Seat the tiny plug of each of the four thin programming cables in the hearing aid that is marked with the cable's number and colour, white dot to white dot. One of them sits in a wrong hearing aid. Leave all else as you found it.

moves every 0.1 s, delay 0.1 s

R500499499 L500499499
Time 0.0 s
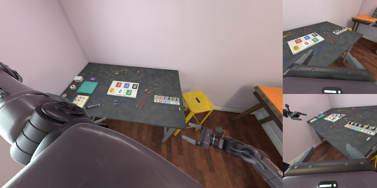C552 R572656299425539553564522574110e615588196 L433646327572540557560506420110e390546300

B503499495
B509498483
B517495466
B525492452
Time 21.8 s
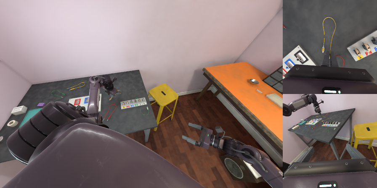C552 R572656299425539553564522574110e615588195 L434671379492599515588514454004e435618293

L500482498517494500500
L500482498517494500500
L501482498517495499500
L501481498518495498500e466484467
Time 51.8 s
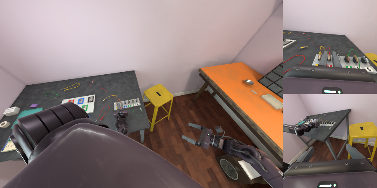C552 R572656299425539553564522574110e615588196 L454673362479517596598500521016e431620245

L503464487483500496500e483485481
L502463487484500496500
L502462487484500496500
L502470490487499497500e489495502
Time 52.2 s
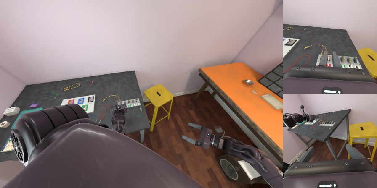C552 R572656299425539553564522574110e615588196 L455658356481541589598500521016e423613237

L501485494493499499500e489498510
Le494500508
L498499500500500499500
hold
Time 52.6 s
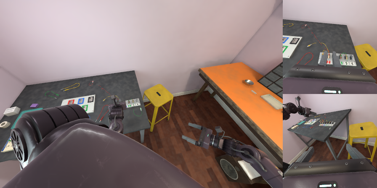C552 R572656299425539553564522574110e615588196 L456650353481553583598500522016e419611238

L499499499500500500500
hold
hold
hold
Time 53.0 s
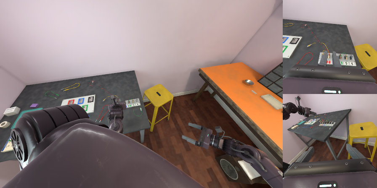C552 R572656299425539553564522574110e615588196 L456650353482553583598500522016e418611238

hold
L499500500
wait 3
B500500507
B500500521
L499501500 B500500535
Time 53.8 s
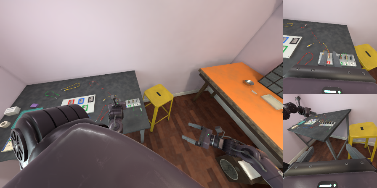C552 R572657299425539553564522574110e615588197 L456650353482553583598500522016e418611238

L499501500 B500501547
B500501557
B500500564
B500500569
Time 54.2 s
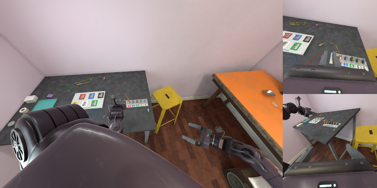C552 R572657299425539553564522574110e615588196 L456650353481553583598500522016e418611238

B500501570
B500501569
B500500564
B501500556
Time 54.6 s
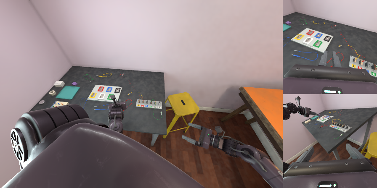C552 R572656299425539553564522574110e615588196 L456650353482553583598500522016e418611238

B501501546
B500501534
B500500520
hold
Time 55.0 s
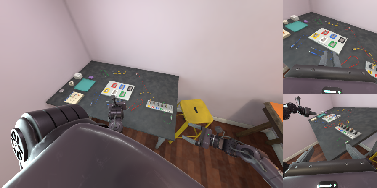C552 R572657299425539553564522574110e615588196 L456650353482553583598500522016e418611238

hold
hold
hold
hold
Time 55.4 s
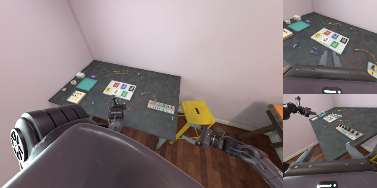C552 R572656299425539553564522574110e615588196 L456650353482553583598500522016e418611239

L485505505493501500500e477491515
L472508510485503500500e458479524
L470508511484503500500e469480513
L472507509486502500500
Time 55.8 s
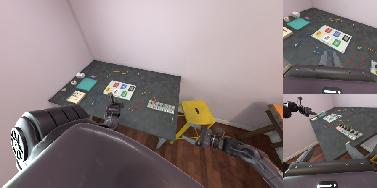C552 R572657299425539553564522574110e615588196 L450652356483562577598502519016e409606244

L474505508487502500500e516509488
L476505506487503500500e538525488
L477506506487503500500e550534499
L475507507487503500500
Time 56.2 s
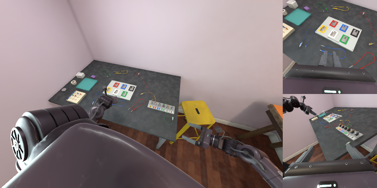C552 R572656299425539553564522574110e615588196 L438655360485576563599506516016e415609240

L472508508485504499500
L470508508484504499500
L469508508483504499500
L468508509483504499500
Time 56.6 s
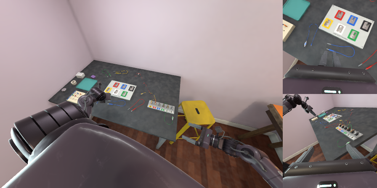C552 R572657299425539553564522574110e615588196 L426658363488588545599508510016e440624255

L468507510483505498500
L468506510483505498500
L469507510484505498500
L470510508485504499500
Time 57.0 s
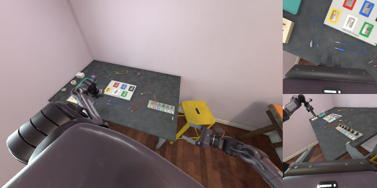C552 R572657299425539553564522574110e615588195 L411663368495598519600505500016e449621291

L474515507487504499500
L477519506489503499500
L479522505490503499500
L482520504491503499500e461477515
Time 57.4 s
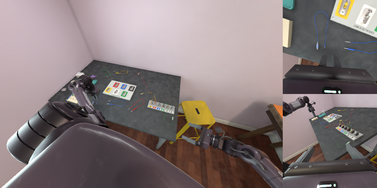C552 R572656299425539553564522574110e615588195 L401670371498600501600502494016e437616297

L487514502494501499500e472479513
L492507501497500499500e484486508
L497503499e492493505
Le495497502
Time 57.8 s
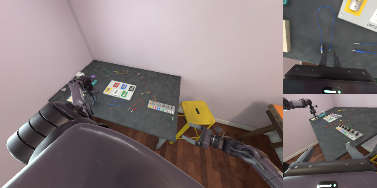C552 R572657299425540553564522574110e616588195 L395677373500600490600500492016e425608303

hold
hold
hold
hold
hold
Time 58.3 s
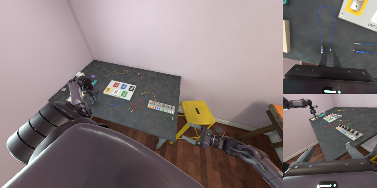C552 R572656299425539553564522574110e615588195 L395677373500600491600500492016e423607303

L501497499
L501497498
hold
hold
L502510500
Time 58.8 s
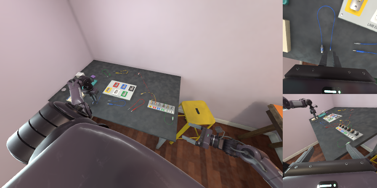C552 R572656299425539553564522574110e615588195 L395677373500600491600500492016e424607303

L503520501
L502521501500500501500
L501518500e495494504
L501512499
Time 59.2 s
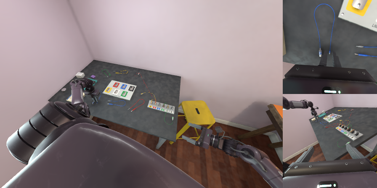C552 R572656299425539553564522574110e615588195 L396684373499600490600500492016e422606303

L500506499
L501505499
L501504499
L500502498e498495505
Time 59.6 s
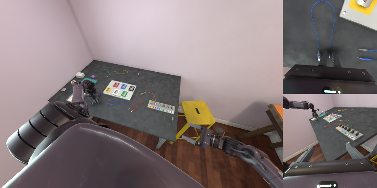C552 R572656299425539553564522574110e615588195 L396689374499600490600500492016e421604304

L500501499e497494505
hold
hold
hold
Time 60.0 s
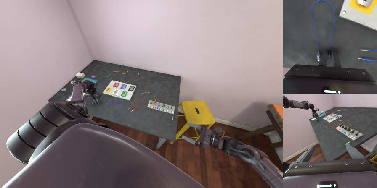C552 R572657299425539553564522574110e615588196 L396689374499600490600500491016e419603305

L500502499500500500484
hold
hold
hold
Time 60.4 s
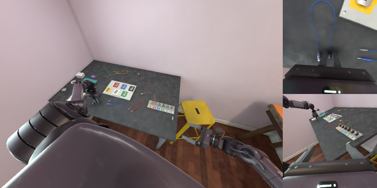C552 R572657299425539553564522574110e615588196 L395689374499600490600500491016e419603306

hold
hold
hold
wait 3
L500498498
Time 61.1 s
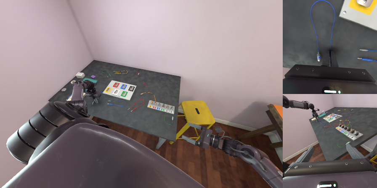C552 R572656299425539553564522574110e615588196 L395689374499600490600500491004e419603306

L500492498
L500482499
L501473499
L501464499503500502500
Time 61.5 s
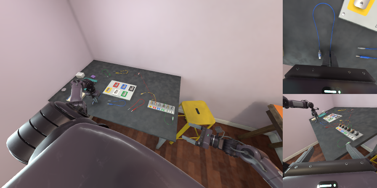C552 R572656299425540553564522574110e616588195 L396684373499600491600500491004e420603304

L499457499508501504500e515517489
L497453499511502506500e530525488
L495451499513502508500e539524492
L495450499514502509500e539519495
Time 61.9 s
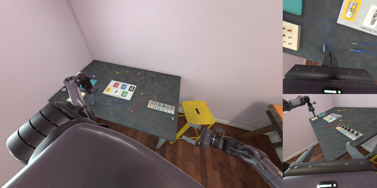C552 R572656299425539553564522574110e615588195 L395665374491600505599509490004e427610300

L495450498513502509500e535514494
L495449498513502509500e528510492
L495448499514503509500e520508492
L495447500515503509500e515505495
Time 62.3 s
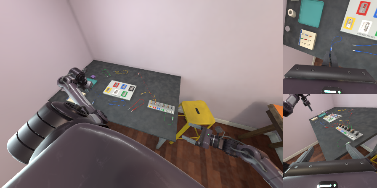C552 R572656299425539553564522574110e615588195 L392643374479594526596525491004e442617297

L496447500515502508500e512503496
L496447499514502509500e509501499
L496448499514503509500e506499503
L495447499514502509500e504498506
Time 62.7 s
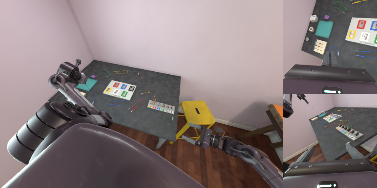C552 R572656299425539553564522574110e615588195 L390620374467582546592540494004e448619296

L495447499514502509500
L496447499514502510500
L495447498514502510500
L496458498511502507500
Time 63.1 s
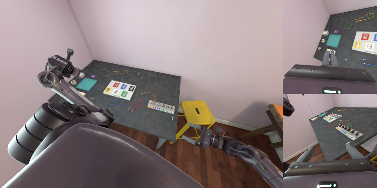C552 R572656299425539553564522574110e615588195 L388596374458565564585553501004e450617300

L498477498506501503500
L499491498502500501500
hold
hold
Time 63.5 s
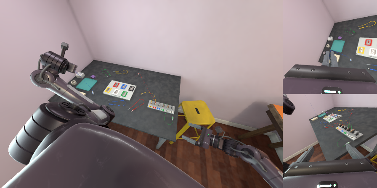C552 R572656299425539553564522574110e615588195 L387587373456558569582557505004e451615303

hold
hold
hold
L500500498
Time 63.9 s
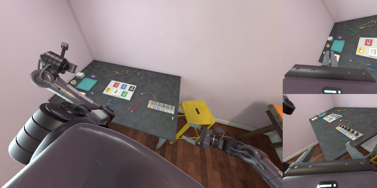C552 R572656299425539553564522574110e615588195 L387588373456558569582557505004e451615303

hold
hold
hold
hold
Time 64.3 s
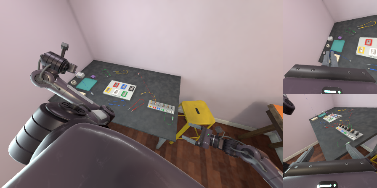C552 R572656299425539553564522574110e615588195 L387588373456558569582557505004e451616303

hold
hold
hold
hold
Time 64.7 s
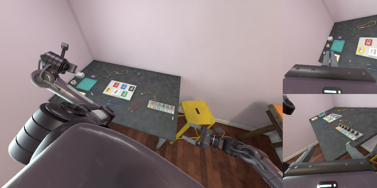C552 R572656299425539553564522574110e615588195 L387588373456558569582557505004e451616303

hold
hold
hold
hold
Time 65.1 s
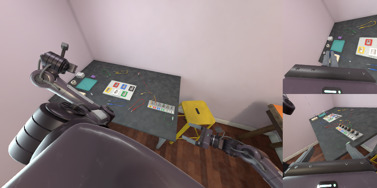C552 R572656299425539553564522574110e615588195 L387588373456558569582557505004e451616303

hold
hold
hold
hold
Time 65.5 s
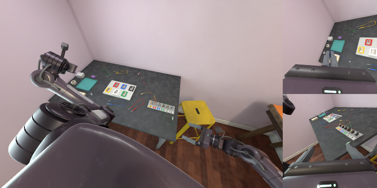C552 R572656299425539553564522574110e615588195 L387588373456558569582557505004e451616303

hold
hold
hold
hold
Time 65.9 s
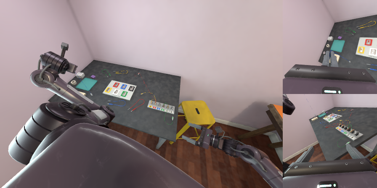C552 R572656299425539553564522574110e615588195 L387588373456558569582557505004e451616303

hold
hold
hold
hold
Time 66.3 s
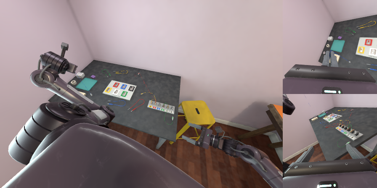C552 R572656299425539553564522574110e615588195 L387588373456558569582557505004e451616303

hold
hold
hold
hold
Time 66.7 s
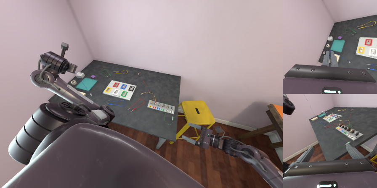C552 R572656299425539553564522574110e615588195 L387588373456558569582557505004e451616303

hold
hold
hold
hold
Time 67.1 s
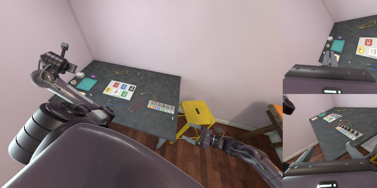C552 R572656299425539553564522574110e615588195 L387588373456558569582557505004e451616303

hold
hold
L523499504501501498500
L547499509501503495500e520506491
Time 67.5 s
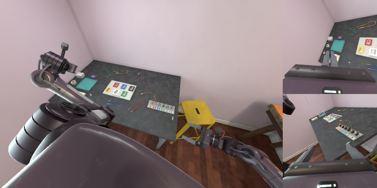C552 R572656299425539553564522574110e615588195 L389588374457558569582556505004e451616303

L555499510501504494500e521507489
L555499510501504494500e517505490
L554499509502504494500e513503492
L553499510502504494500e510502493
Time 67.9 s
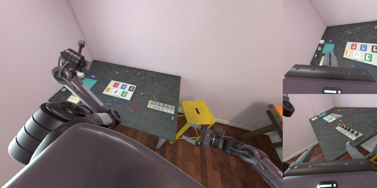C552 R572656299425539553564522574110e615588195 L413588379466560572587549501004e459618299

L553499510501504494500e506502495
L554500511501504494500e503502496
L554500511501504494500e499501498
L553499511501505494500e497500500
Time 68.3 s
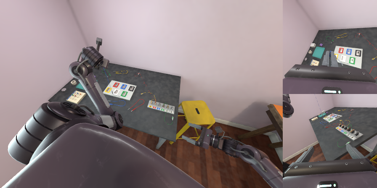C552 R572656299425539553564522574110e615588195 L438588384475561575591541497004e462619296

L553498510502505493500e496499503
L553499510502504493500
L553499511502504494500
L553499511502504494500
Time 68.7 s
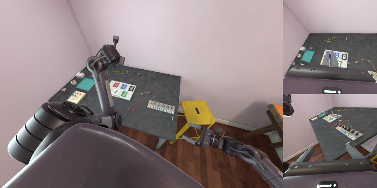C552 R572656299425539553564522574110e615588195 L465588390487561578594532491004e459618298

L553499511501504494500
L554498511501505494500
L554498510502505494500
L553498510502505494500
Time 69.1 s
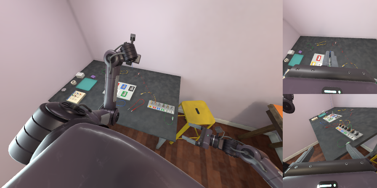C552 R572656299425539553564522574110e615588195 L487588394496561579596524487004e457615304

L553498511502504493500
L554497511503504493500
L553497511503505494500
L553498511502505494500
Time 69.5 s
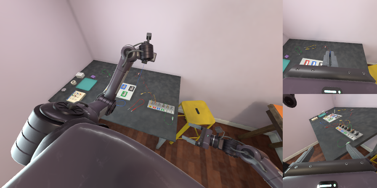C552 R572656299425539553564522574110e615588195 L514587400507558582597516481004e452604318

L553498510502504493500
L553497510502504493500
L553496511503505493500
L552496511503505494500
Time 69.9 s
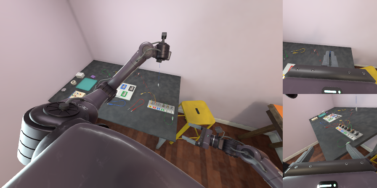C552 R572656298425539553564522574110e615588195 L535587404515555582597508477004e454594326

L548499509503504494500
L542501506503504494500
L525500503503503496500
hold
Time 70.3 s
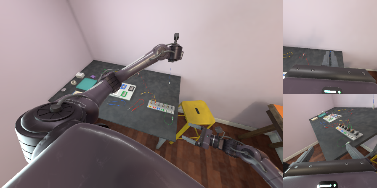C552 R572657298425539553564522574110e614588195 L555589408523550583596502472004e460583332

hold
hold
hold
hold
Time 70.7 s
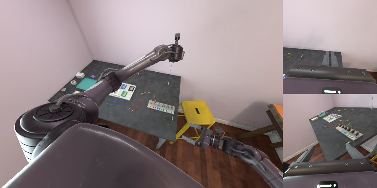C552 R572656298425539553564522574110e615588195 L556588408525549584596501471004e461582332

L500499500
hold
L499498500
hold
